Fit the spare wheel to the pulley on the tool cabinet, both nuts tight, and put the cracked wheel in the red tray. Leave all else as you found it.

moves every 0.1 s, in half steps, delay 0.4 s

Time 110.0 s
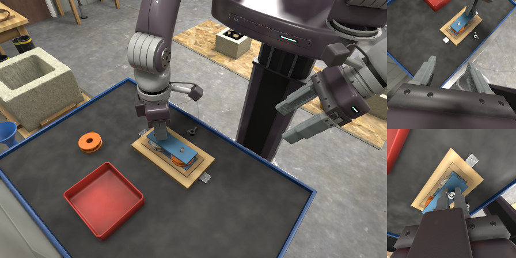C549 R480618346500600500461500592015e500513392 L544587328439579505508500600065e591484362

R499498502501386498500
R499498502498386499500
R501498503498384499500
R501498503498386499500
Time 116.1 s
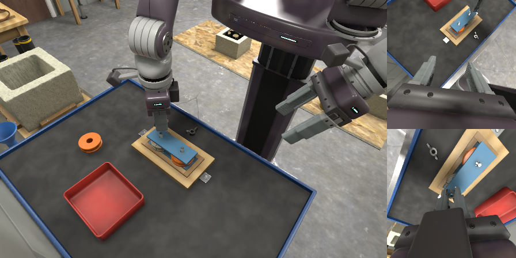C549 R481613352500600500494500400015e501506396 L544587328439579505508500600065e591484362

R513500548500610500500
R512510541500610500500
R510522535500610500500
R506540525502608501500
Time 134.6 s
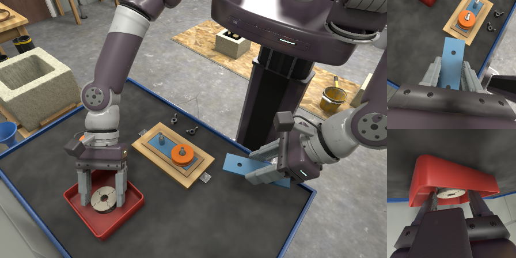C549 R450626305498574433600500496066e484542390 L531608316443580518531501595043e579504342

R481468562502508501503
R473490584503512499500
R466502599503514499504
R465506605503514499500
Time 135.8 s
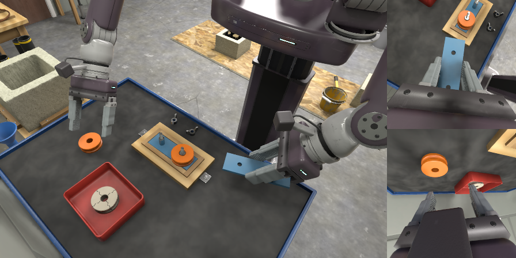C549 R435614349484577438597500474075e478516413 L532608316443580518531501595043e579504342

hold
hold
hold
hold
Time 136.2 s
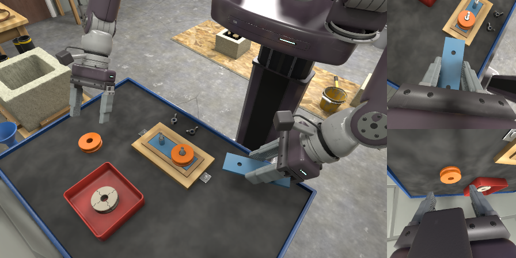C549 R432614356481577439595500470075e477515417 L531608316443580518531501595043e579504342

R499512493
R497526483
R495536473
R493542468
R493540473
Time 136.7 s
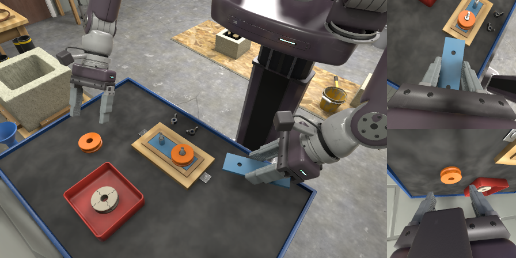C549 R432615356481577440595500470075e476516416 L531608316443580518531501595043e579504342

R496532480
R497524488
R499520493
R499512497
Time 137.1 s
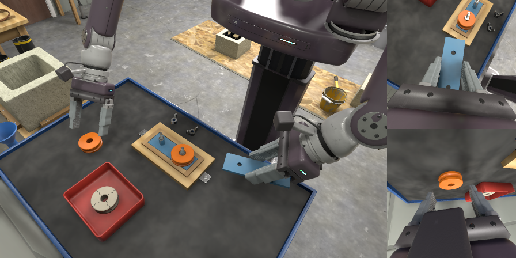C549 R430624349481578440595500470075e474525411 L531608316443580518531501595043e579504342

hold
hold
R503498503500500500460
R503498503500500500460
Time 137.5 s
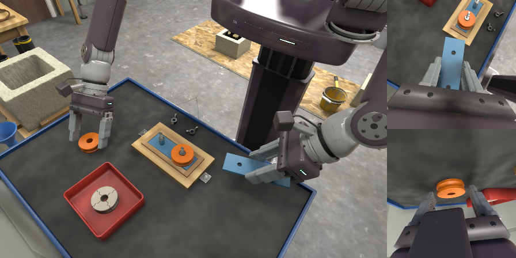C549 R430629346481578440595500470075e474531410 L531608316443580518531501595043e579504342

R502498501500500500460
R502498501500500500490
R501498503500500500490
R501498503500500500490
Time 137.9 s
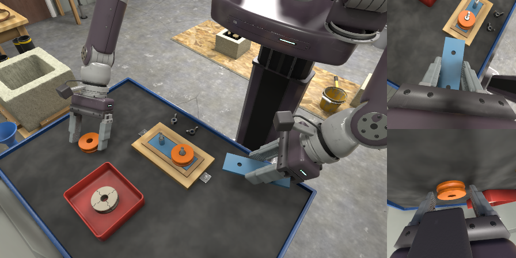C549 R430630346481578440595500470056e474531410 L531608316443580518531501595043e579504342

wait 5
R501480503
R501458503
R504436502
R508426501500498500500
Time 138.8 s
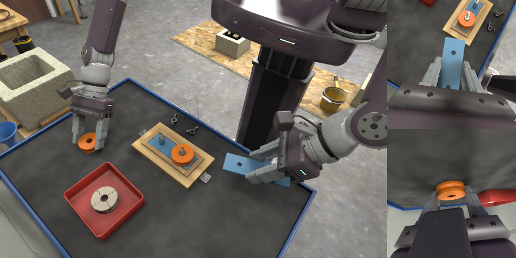C549 R429630346481578440595500470056e474531409 L531608316443580518531501595043e579504342

R523428502500492500500
R542444499500484500500
R569464498500474500500
R596482497501464498500
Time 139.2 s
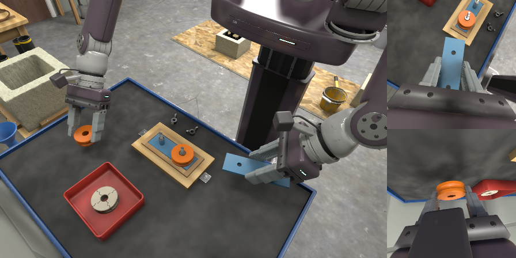C549 R430617346481578440595500470056e475520411 L531608316443580518531501595043e579504342

R611494498499458497500
R615498498499456497500
R612500500500458500500
R605500502500462500500
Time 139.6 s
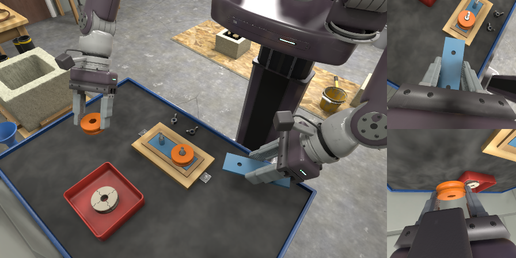C549 R444609346492578438599501488056e481511412 L531608316443580518531501595043e579504342

R588502500499470497500
R567506502499482497500
R548508500
R537510501500496500500
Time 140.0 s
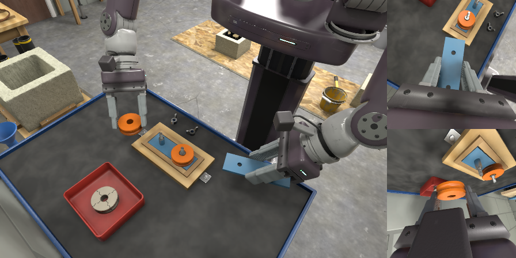C549 R467609345511578438598501518056e487507411 L531608316443580518531501595043e579504342

R521504503
hold
hold
hold
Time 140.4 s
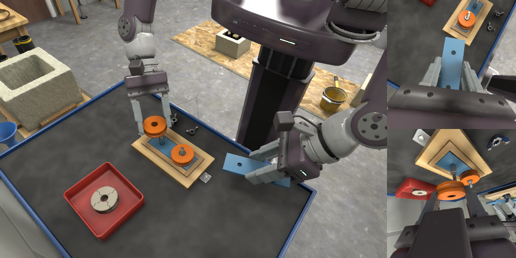C549 R479611344516578439597500526056e492508409 L531608316443580518531501595043e579504342

R501500503
R504504502
R505508502
R504510502
R502510501
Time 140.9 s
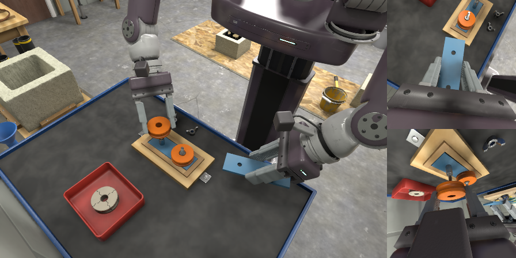C549 R479612344517578439596500527056e492508409 L531608316443580518531501595043e579504342

R501508503
R501508503
R501508503
R501510503
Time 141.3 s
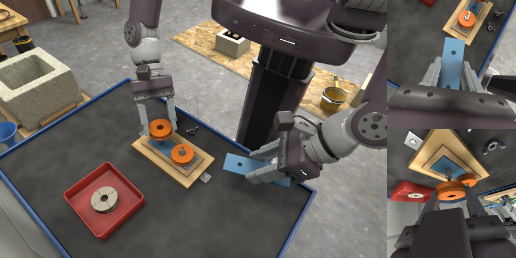C549 R480614344517578439596500527056e492510408 L532608316443580518531501595043e579504342

R501510503
R501508503
R501508503
R501510503
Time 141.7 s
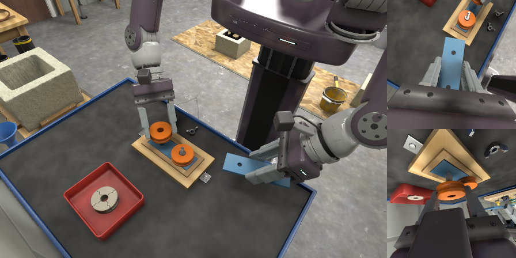C549 R480617344517578439596500527056e491512408 L532608316443580518531501595043e579504342

R501508503
R501508503
R501510503e493506490 Le500502500
R501510503
